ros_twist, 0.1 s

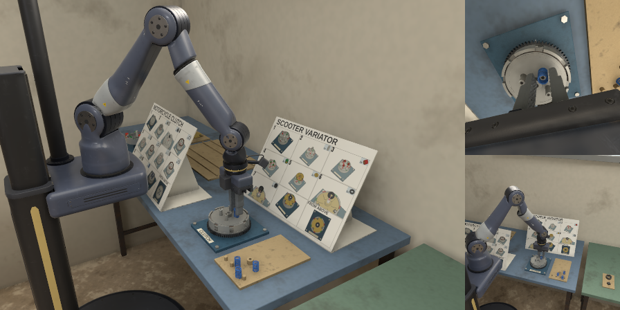R 344 -328 78, 0 0 -100, 0 -100 0, 23. Base. Camera -159 -1182 639, 47 80 -37, 86 -51 -2

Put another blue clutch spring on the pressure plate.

twist: {linear: {x: 0.000, y: 0.000, z: 0.000}, angular: {x: 0.00, y: 0.00, z: 0.00}}
gripper: {position: 0.031}
cmd_vel: {linear: {x: 0.000, y: 0.000}, angular: {z: 0.00}}
